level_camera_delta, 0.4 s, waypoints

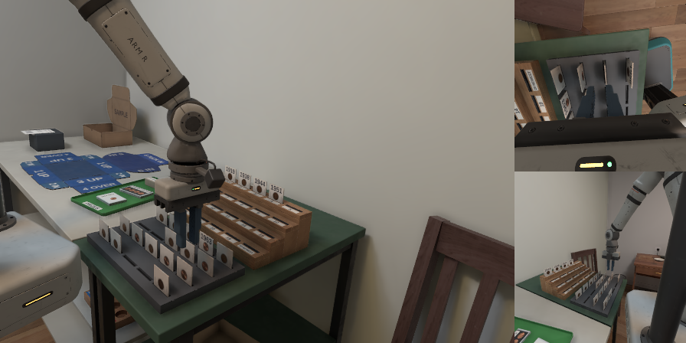R -107 318 606, 1 100 0, -72 1 -69, 17. Base. Camera 1238, 2 28 96, 100 -8 0

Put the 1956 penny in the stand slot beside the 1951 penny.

R463519451499499501500 B500500500
